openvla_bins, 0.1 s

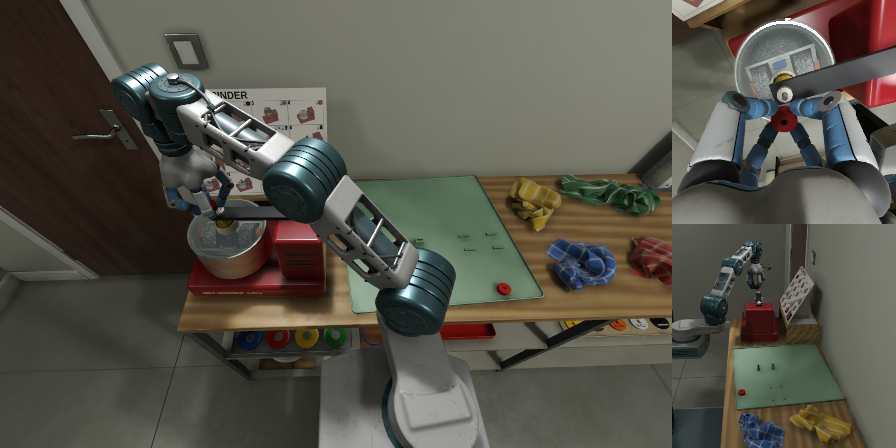R -293 -43 646, 0 62 79, 47 70 -55, 29, tips 0 -23 156, 24 0 156, 0 24 156, -24 0 156. Base. Camera 775, 0 -62 -79

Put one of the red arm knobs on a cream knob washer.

129 125 131 128 128 128 22 128 128 128 128 128 128 128 128 128 128 128 128 128 128 128
